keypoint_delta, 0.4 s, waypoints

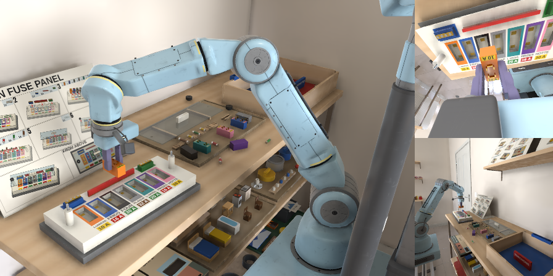R -204 528 847, -1 100 0, 62 0 78, 23. Base. Camera 677, 2 47 88, 100 -5 0

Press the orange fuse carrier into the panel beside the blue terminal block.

R451522430518501516488500482 B500500500
